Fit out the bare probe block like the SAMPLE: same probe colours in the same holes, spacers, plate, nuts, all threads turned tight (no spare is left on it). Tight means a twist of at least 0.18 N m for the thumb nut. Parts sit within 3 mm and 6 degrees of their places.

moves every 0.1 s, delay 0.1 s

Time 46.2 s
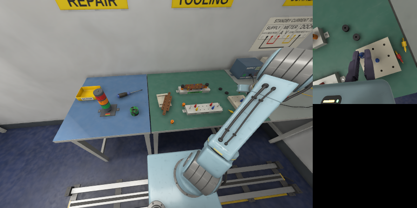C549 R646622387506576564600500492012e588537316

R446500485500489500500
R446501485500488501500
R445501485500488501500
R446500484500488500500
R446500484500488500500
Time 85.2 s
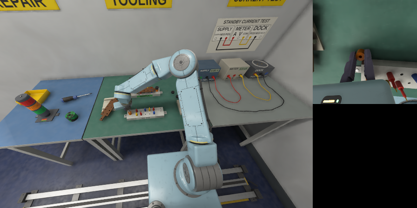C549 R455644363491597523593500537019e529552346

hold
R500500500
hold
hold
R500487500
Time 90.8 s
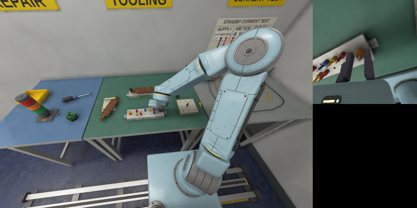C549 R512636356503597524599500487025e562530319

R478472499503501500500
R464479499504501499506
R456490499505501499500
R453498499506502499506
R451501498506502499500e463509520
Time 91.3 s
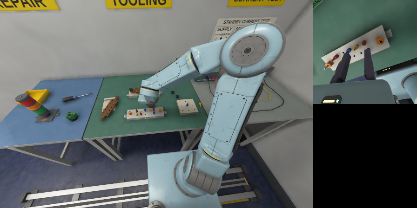C549 R496626355505595531599500485036e555526315

R451501498506502499506e463511520
R450501499507502499500e460512518
R449500498507501499505e458513515
R450501498506501499500e457515512
R450501499506502499506e456516509
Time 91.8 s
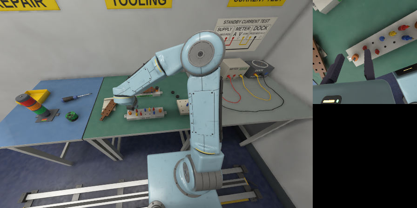C549 R469626354508591542598500481050e533532324

R450501499507502499500e455517506
R451501498507501499505e455518503
R451501498506501498500e455519500
R453501499506501498504e457519497
R459501499505501499500e463517496
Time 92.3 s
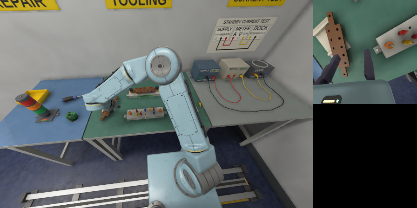C549 R442627353512585552598499478062e509542327

R468501499504501500500e471514495
R477500499504501500500e479511495
R485500499
hold
R499500501500500500503
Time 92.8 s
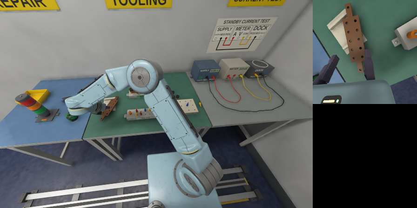C549 R428627353514581557597500476064e494549324

hold
hold
hold
hold
R501511508
R501522517
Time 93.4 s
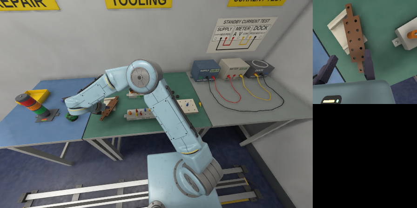C549 R428627353514581557597500476067e494549324

R502527521
R503525518
R503521514
R503516511500500500477
R501508506
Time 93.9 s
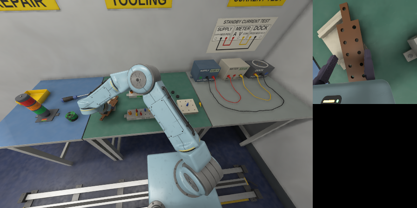C549 R429640362514581557597500476067e492556330

R499502502
hold
hold
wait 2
R500500500501500500490
hold
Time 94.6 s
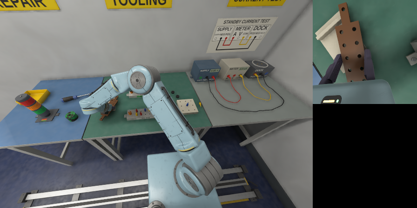C549 R429641363514581557597500476052e492558331

R500500500500500500500
hold
R500492500
R500477500e507490496
R506466498500504500500e511483493
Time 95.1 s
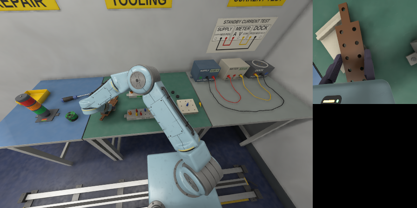C549 R429639364514581557597500476052e493555330

R518462496500511500500e514478489
R532470494500519500500
R546486492500527500500
R553499490499532499500
R556502490499535499500e518491502
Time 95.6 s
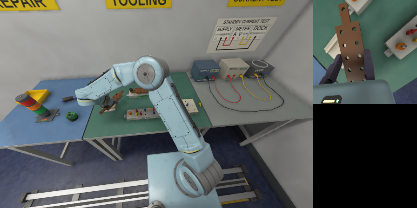C549 R442625361528581552588501452052e500547326

R555502490500535499500e521492505
R554503490500534499500
R553503490500533500500
R548503491500530500500
R541502492500526500500
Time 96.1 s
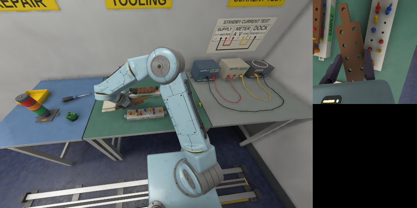C549 R472626356553581525542500409052e512541328

R529501494499519500500
R518501497499512499500
R508501499
hold
R500500500
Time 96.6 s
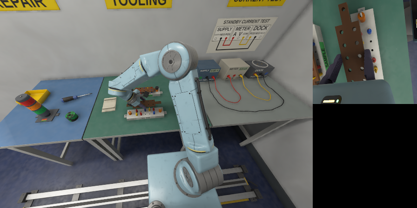C549 R486627354558581507512499401052e519539329

hold
R501500495
R503502486
R503503483500501501500e504497498
R502505486e503500501
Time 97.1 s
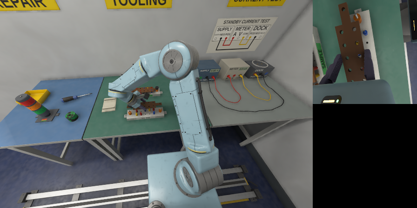C549 R486628350558581507512500401052e519538328

R502505492
hold
R500500499
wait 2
R500501501
R500504501
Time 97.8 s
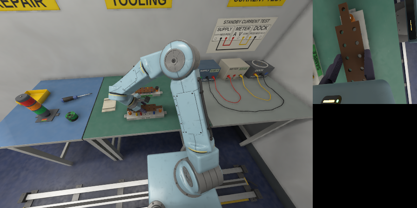C549 R487629347558581506512499401052e520538328

R500505500
R500506500
R500506500
R500506500
R500505499
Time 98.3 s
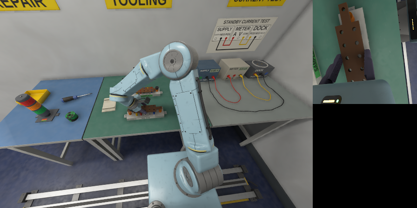C549 R487632347558581506512499401052e520539329

R499505500
R499505500
R500506500
R500506500
R500505500
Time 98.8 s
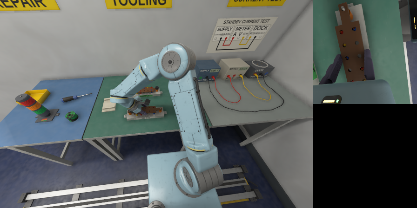C549 R487635347558581506512499401052e519541331

R500503500
hold
hold
R500501500500500500510
R500501500500500500506
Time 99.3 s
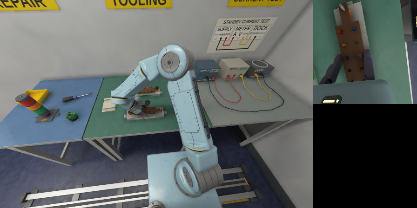C549 R487636347558581507512500401052e518541331

hold
hold
R500499500
R500498498
R501492498
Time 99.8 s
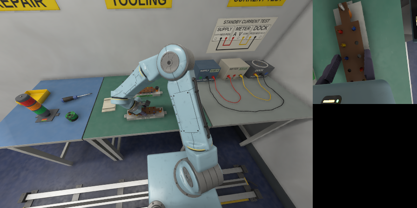C549 R487636347558581507512500401058e518541331

R501480499
R508474505500497499497
R521478514500491499500
R534487523501486499494
R540495527501484499500e527488491
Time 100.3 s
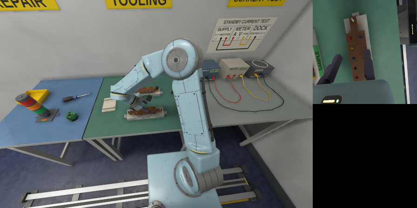C549 R491627349558581510518500402055e523535325

R541500528501483498497
R541502529501482498500
R541501528501482498497
R541501528501483498500
R540501528501483499497
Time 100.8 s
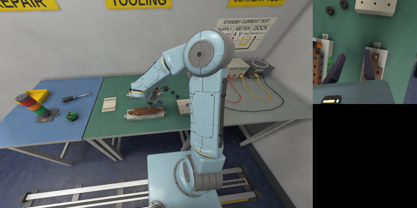C549 R515626366553579531551500414046e539528319

R541501529501483499500
R539501527502484499500e524496494
R534501523502485499500e522498495
R527501519501488499496
R520500515501491499500
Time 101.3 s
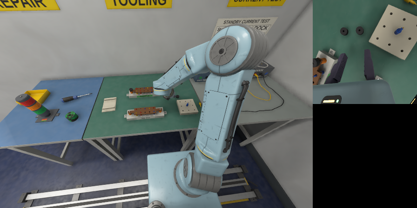C549 R536627380543577547574500433041e550527316

R513500510501495500500
R506500504500498500500
R501500501
hold
hold
